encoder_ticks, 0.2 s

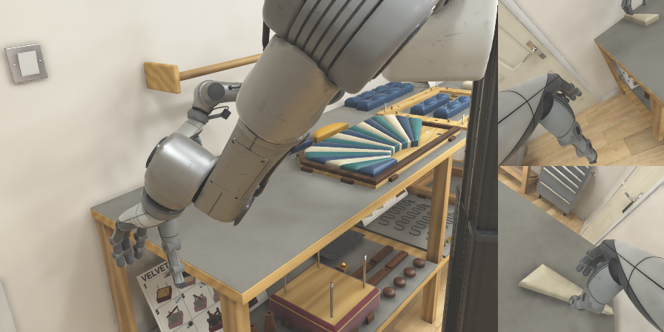R joints 27 26 -28 86 51 -63 -26, 656 -177 892, 0 0 -100, 58 81 0, 49, tips 13 18 134, 25 83 136, 6 83 136, -12 84 131. L joints 29 88 -79 118 9 -18 70, 481 399 973, 0 0 -100, -91 42 0, 104, tips 9 10 133, 25 -112 135, 6 -113 135, -11 -113 131. Torso joints 910. Base. Camera 150 985 1403, 25 -89 -38, -97 -24 -7
2351,2345,1727,3026,2627,1332,1749,49,13,18,134,25,83,136,6,83,136,-12,84,131,2384,3053,1149,3391,2146,1841,2843,104,9,10,133,25,-112,135,6,-113,135,-11,-113,131,910,0,0,2048

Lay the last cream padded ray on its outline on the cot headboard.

2351,2341,1723,3009,2632,1342,1736,47,13,20,134,25,82,136,6,82,136,-12,83,131,2384,3053,1149,3391,2147,1841,2843,104,9,10,133,25,-112,135,6,-113,135,-11,-113,131,910,0,0,2048
